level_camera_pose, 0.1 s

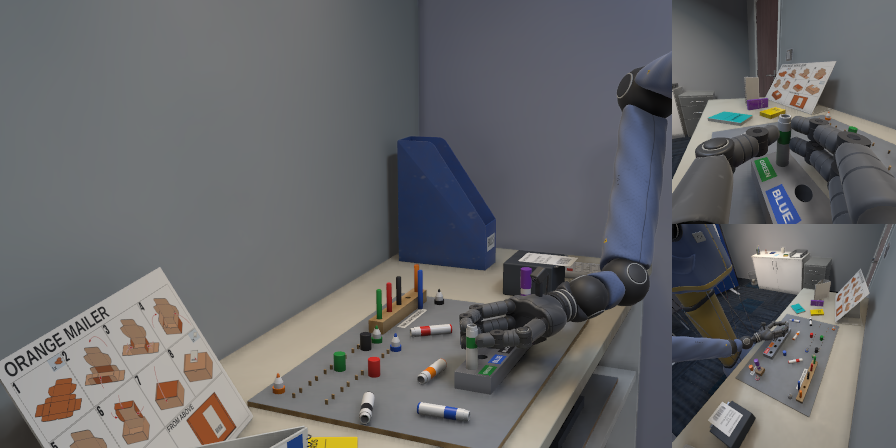R 219 512 1354, -83 5 -56, -56 1 83, 13, tips 0 -17 175, 15 18 177, -15 18 177. Base. Camera 603, -1 23 97, 100 3 0
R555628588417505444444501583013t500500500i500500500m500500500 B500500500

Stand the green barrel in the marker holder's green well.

R555630588417506444444501583000t500504499i500496499m500497499
